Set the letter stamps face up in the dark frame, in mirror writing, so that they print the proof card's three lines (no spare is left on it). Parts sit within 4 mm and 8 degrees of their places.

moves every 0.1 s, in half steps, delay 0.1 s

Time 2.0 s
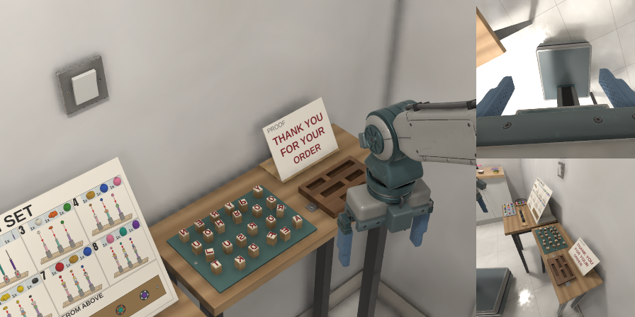C540 R546702430500600500595500531110e579602360

hold
B503500505
B511500517
B522501535
B533502551
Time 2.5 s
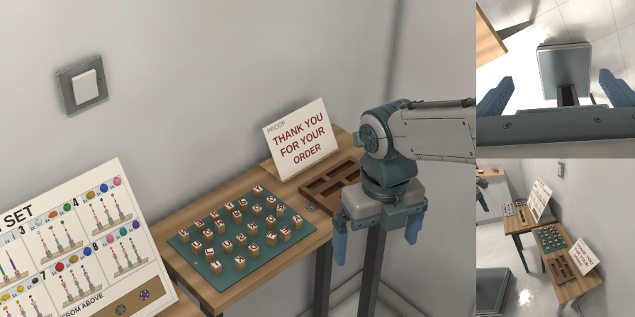C540 R542702431500600500594500533110e578602361

R496502501 B541502562
B545503567
B545503570
R499498498 B543503567
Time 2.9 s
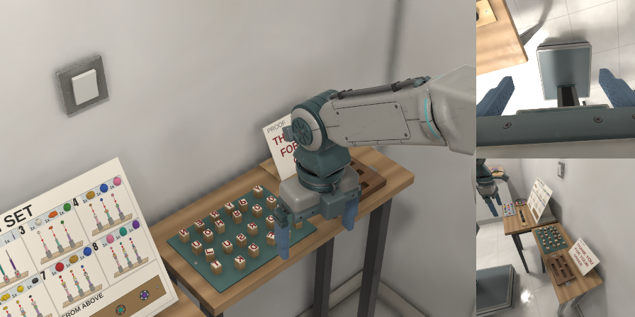C540 R518702437500600500586500550110e568602374

B538502558
B531502546
R502500499 B520501530
B509500512
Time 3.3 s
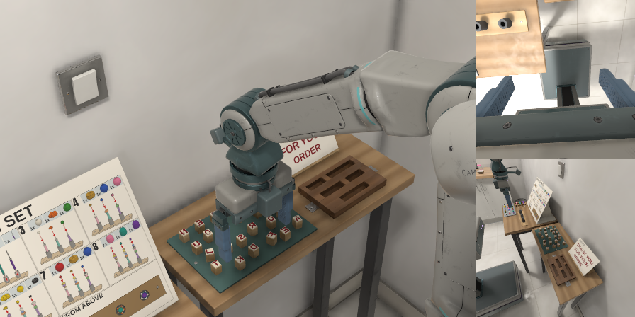C540 R497702438500600500577500564110e555602385

R504498500
hold
hold
hold
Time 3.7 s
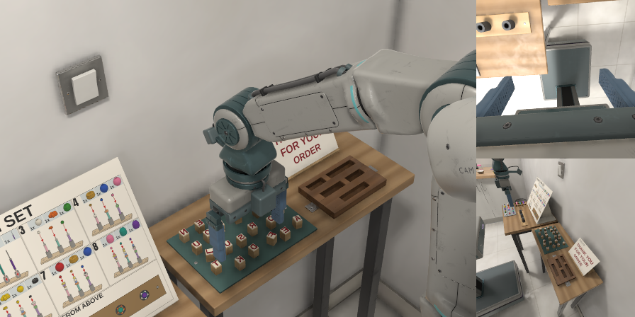C540 R496702439500600500576500564110e553602386

hold
R499500515500510500460 B500500500
R497502531500524500460
R494508552500538500460
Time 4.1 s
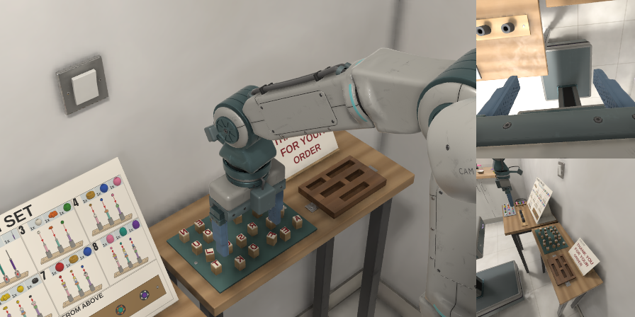C540 R496702441500600500580500560080e553602387

R492514565500548500460
R492524576500556500472
R491534578500562500500
R492546574500564500500
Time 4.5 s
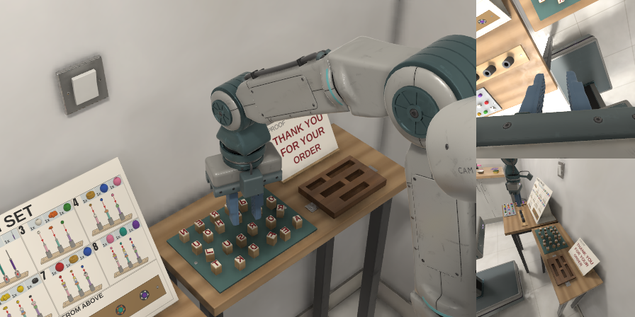C540 R495705455500600500596500528027e547604396

R493556567500564500500
R494566558502564499500
R496574551502564499500
R496580540502564499500
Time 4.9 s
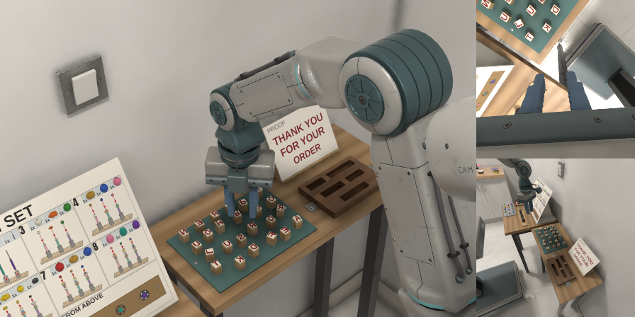C540 R493718468500600500598500480027e537609409

R495580532503564501500
R497576525501560502500
R498570518500554500500
R499560513502544499500
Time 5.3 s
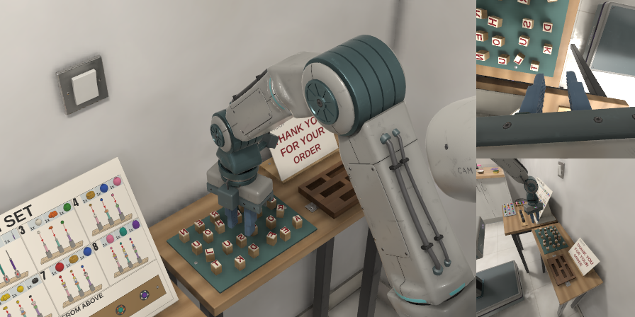C540 R493735475500600499579500439027e528617419

R499546509502534499500
R500530504501522502500
R499518503501512502500
R500508500500506500500
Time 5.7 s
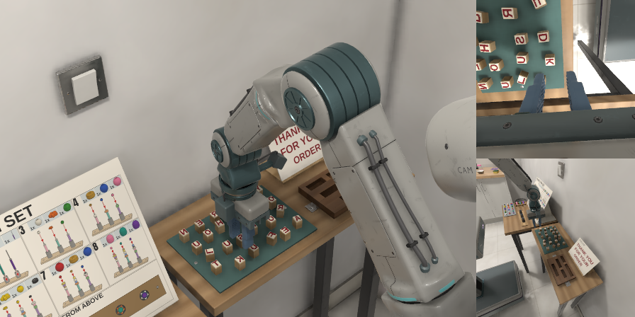C540 R492743477500600500563500423027e522622423

hold
hold
hold
R497516503
R495534504
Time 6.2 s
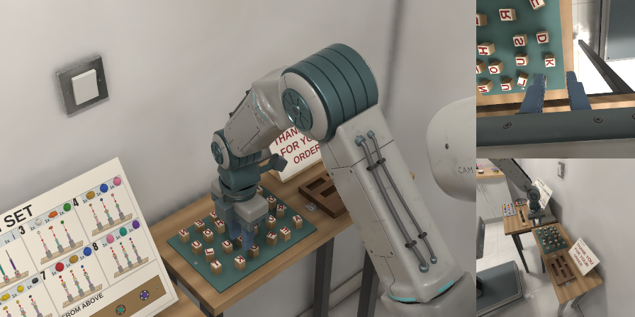C540 R492744477500600500562500422027e521622424

R493548505
R491552505
R493548505
R497540503
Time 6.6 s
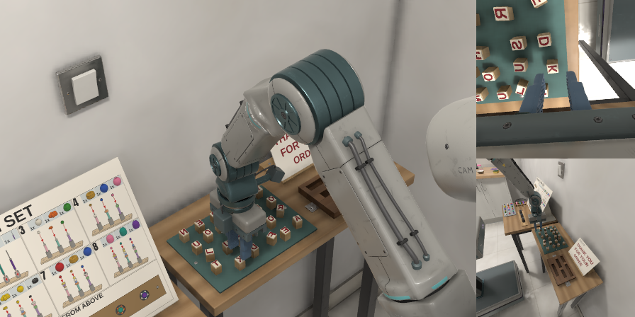C540 R491753478500600500562500422027e517627429

R500528500
R500520500
R500512500
R500506500
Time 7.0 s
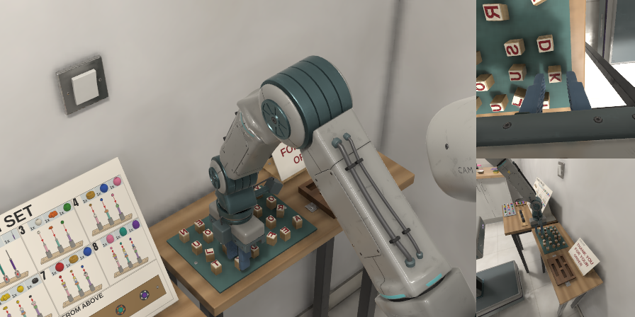C540 R491760478500600500562500422027e515631432

hold
hold
R500500500500500500473
hold
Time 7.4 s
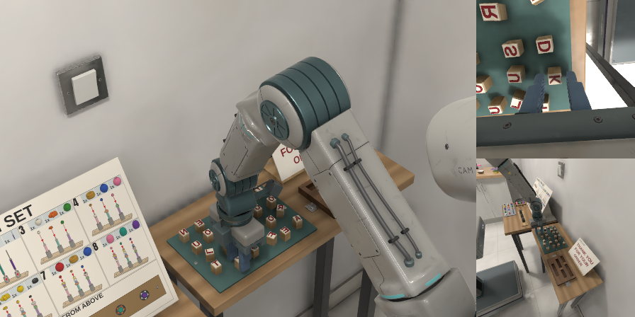C540 R491761478500600500562500422027e515632432

hold
hold
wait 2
R500476500
R501456502
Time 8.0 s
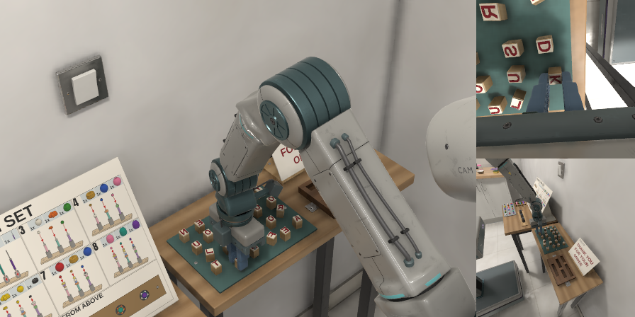C540 R491761478500600500562500422016e515632432

R511452511
R520462525
R537476546
R550486564
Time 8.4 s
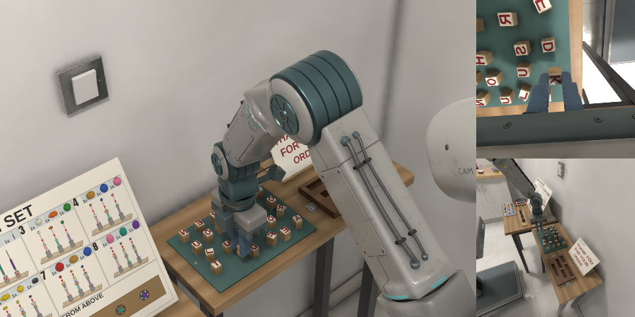C540 R493752481500600500562500422016e518627429

R561494575
R564498578
R565502580
R565502580
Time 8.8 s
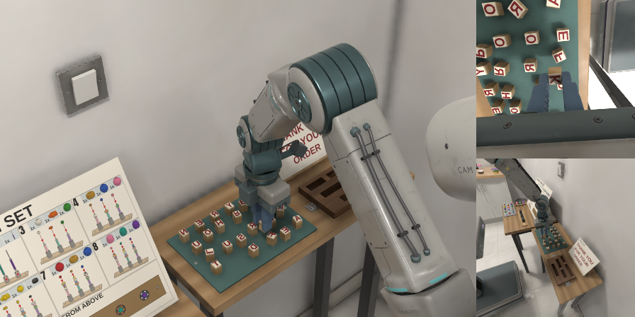C540 R505750495500600500562500422016e525630437

R565500580
R565500580
R565500580
R565500580e541534546
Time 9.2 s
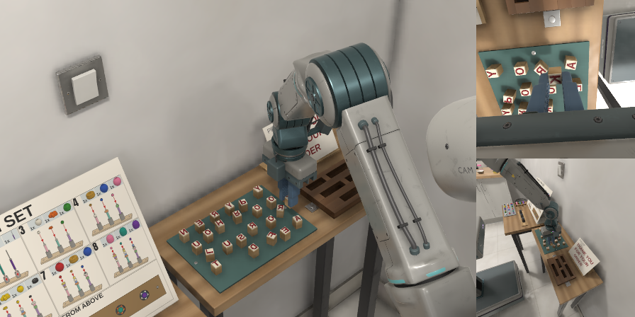C540 R519750512500600500562500422016e532636447

R564500578
R564502578
R561504577
R557506571
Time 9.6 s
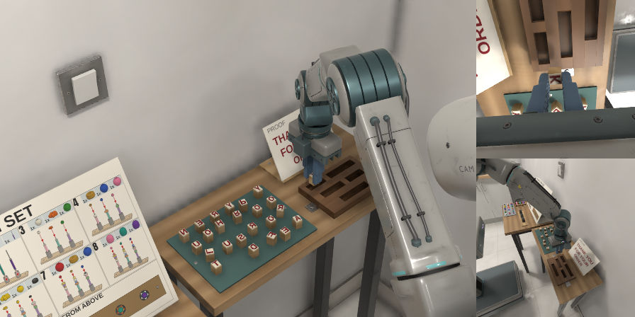C540 R533750529500600499562499422016e540644456

R544512554
R529520536
R513522517
R504518505
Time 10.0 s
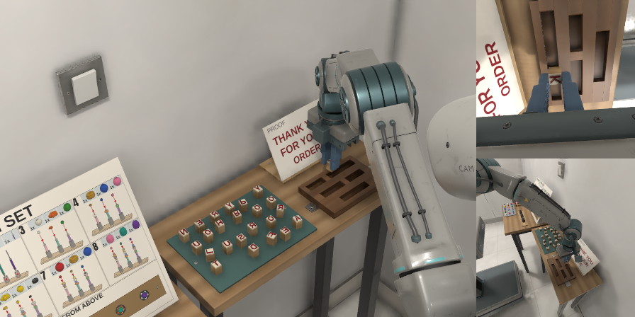C540 R542753541500600500562500422016e545654463

R500508500
hold
R500500500
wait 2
R498504501
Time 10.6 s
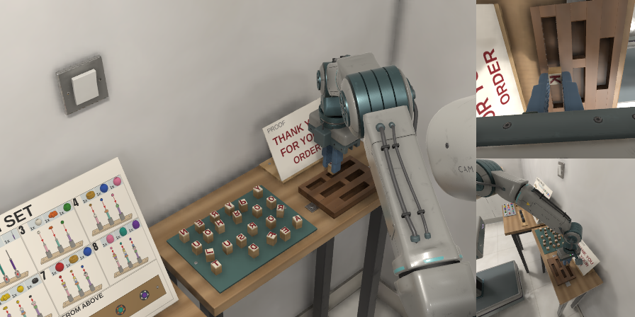C540 R543755542500600500562500422016e546656464

R498510501
R498512501501498502500
R498510501
R500510500
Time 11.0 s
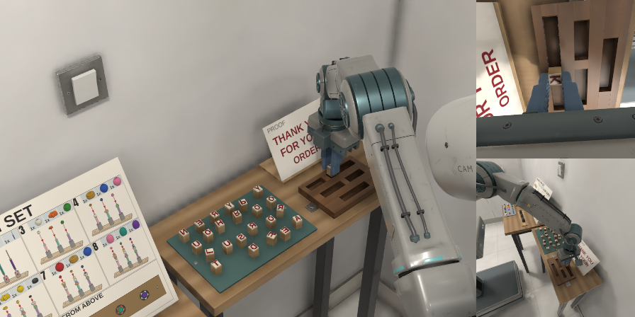C540 R542757542500600500563500422016e546657465

R497512499
R497512499
R499512498
R499510498
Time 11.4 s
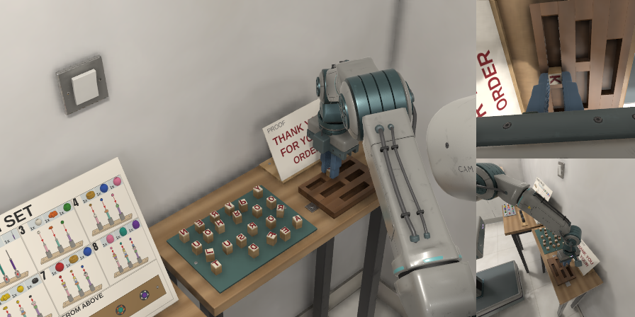C540 R542759542500600500563500422016e546658465

R499506498
hold
hold
R500502500500500500511
R500500500
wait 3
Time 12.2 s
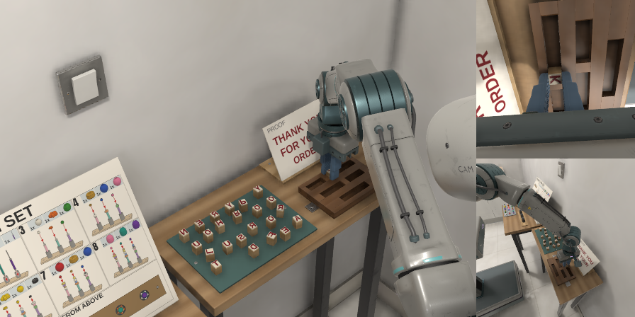C540 R542760541500600501563501422016e545658465

hold
hold
hold
R497482499
R492464497
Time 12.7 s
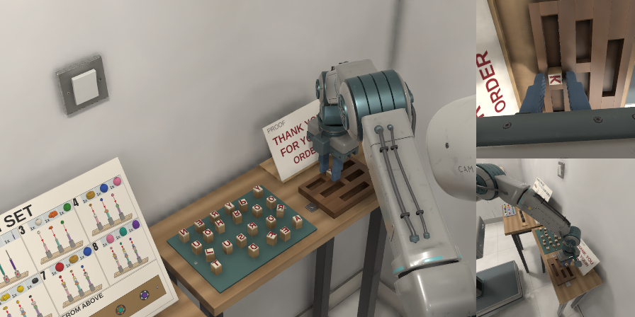C540 R542760541500600500563501422027e545657465

R478458491
R459466488
R437478481497500499500
R422486476
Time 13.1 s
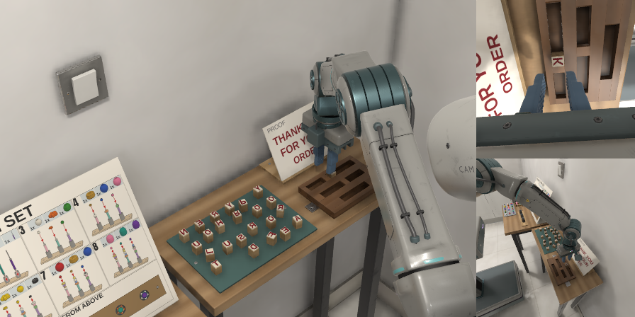C540 R537753540500600501563501422027e543653463

R415494472
R412498471
R412500471
R415502472
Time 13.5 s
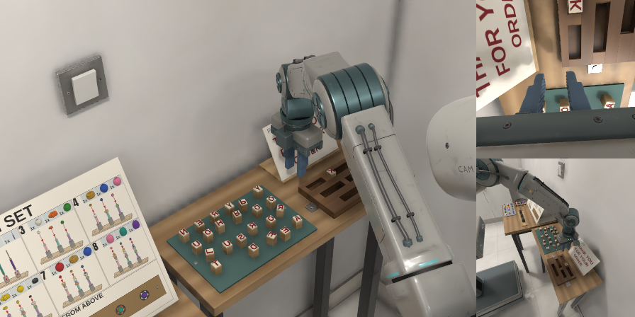C540 R520751535500600500563500422027e534651459

R427510476
R442520481500502500500
R461522487
R476518492
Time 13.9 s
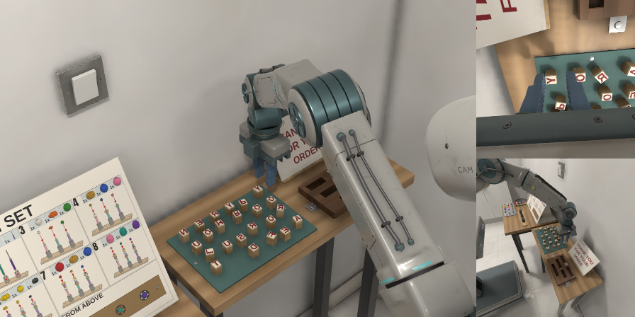C540 R504753530500600500562500422027e525653456

R490510495
hold
R500500500
hold
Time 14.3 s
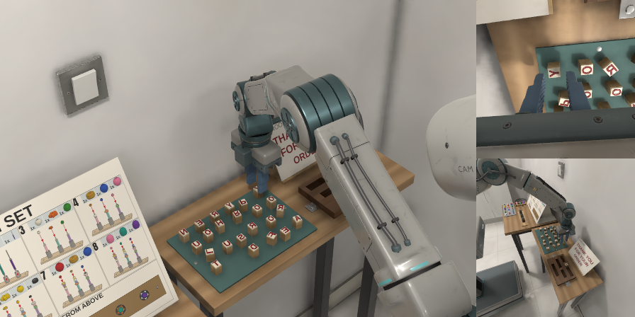C540 R501756529500600500562500422027e523654456

hold
R500510500
R499518503500498500500
R499522503
R501518502
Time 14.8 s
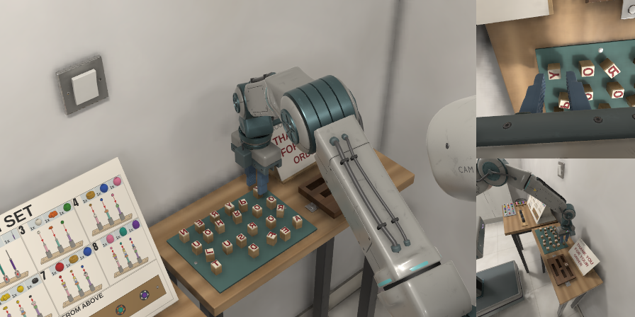C540 R501758529500600500563500422027e523656457

R500510500
R500504500
hold
R500500500500500500473
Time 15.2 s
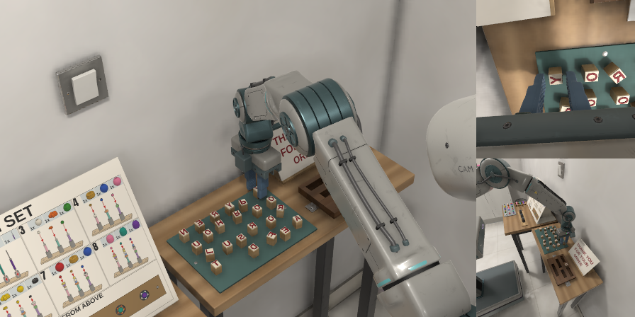C540 R501760529500600500563500422027e523657458

hold
hold
hold
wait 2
R500478500
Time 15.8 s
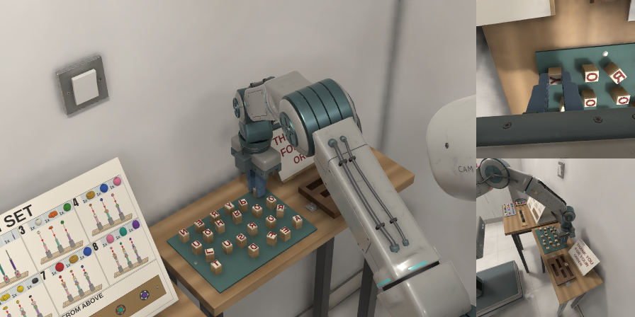C540 R501760529500600500563500422016e523657458

R502458499
R513452501
R530462506
R554474514500500500500
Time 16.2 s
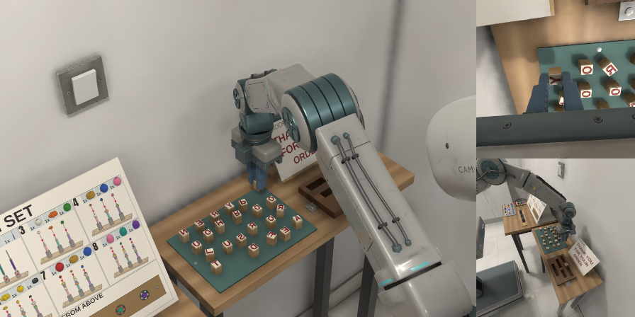C540 R502754529500600500563500422016e524653456

R575486517
R587494521
R591498521
R591502519
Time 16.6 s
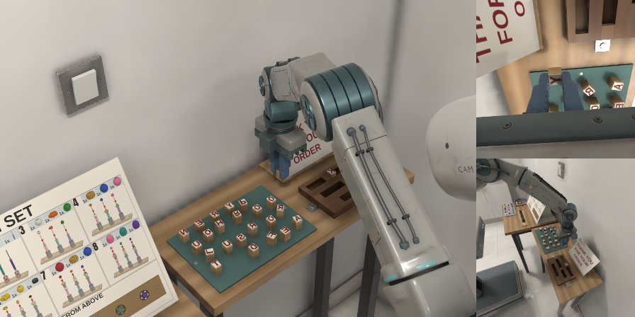C540 R519750533500600500563500422016e534649458

R584506518
R563514515
R542522510
R519526506
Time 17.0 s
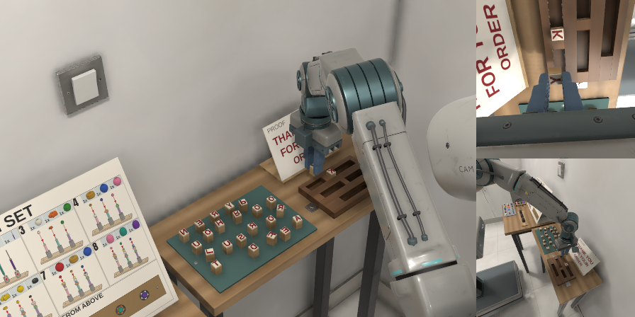C540 R533751536500600500563500422016e540650460

R507524502
R500514500
hold
hold
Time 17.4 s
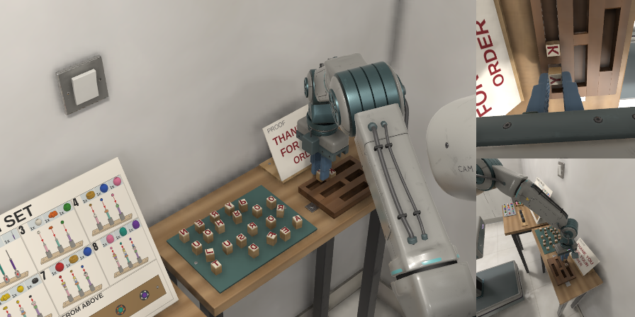C540 R536756537500600500563500422016e541653462

hold
R499504498
R499508498
R500512500
R501512502
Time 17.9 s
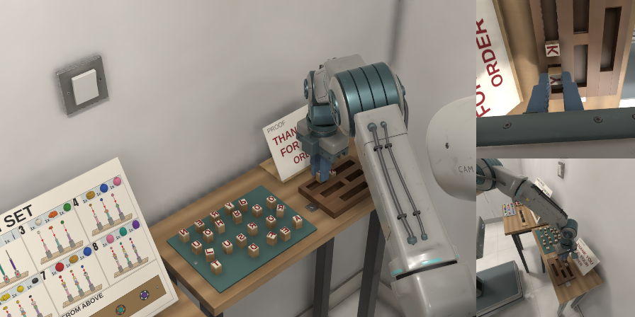C540 R536757536500600500563500422016e541653462

R501512502
R501510502
R503510501
R503508501
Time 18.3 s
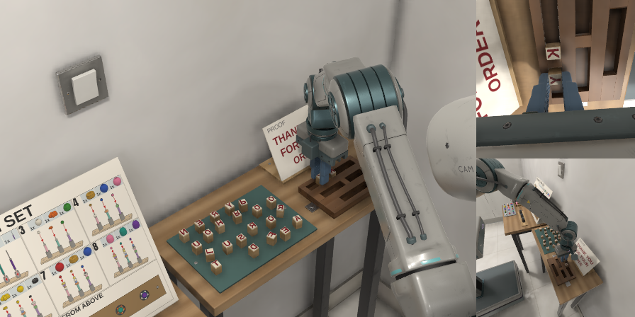C540 R536759537500600500563500422016e541655463

R500506500
hold
hold
R500502500500500500511
R500500500
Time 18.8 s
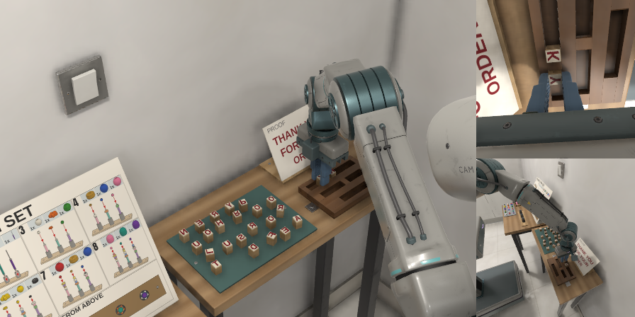C540 R536760537500600500563500422016e541655463

hold
hold
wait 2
R497482497
R493464494
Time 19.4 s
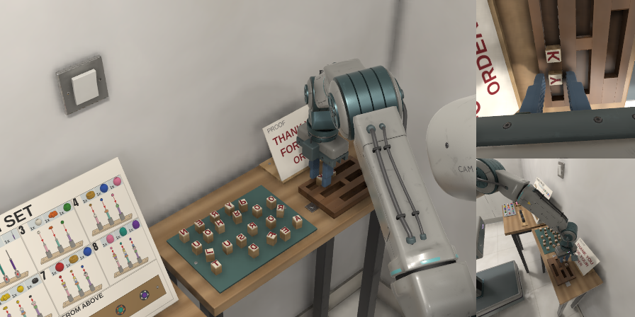C540 R536760537500600500563500422027e541655463

R485458482
R473466468
R456478452
R444486442
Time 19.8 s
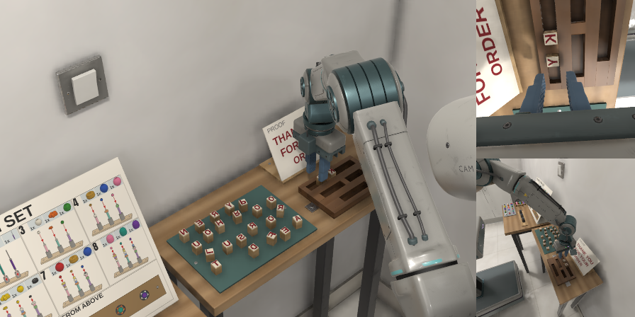C540 R533753533500600500563500422027e539648459

R438494433e475462462
R438498432
R438500432
R439500435
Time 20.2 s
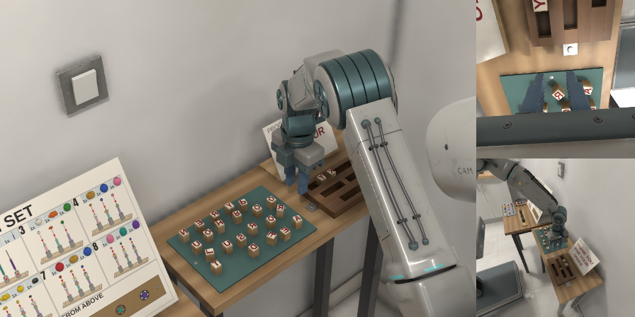C540 R519751518500600500563500422027e532639449

R448510443
R460520455
R472522470
R483516483
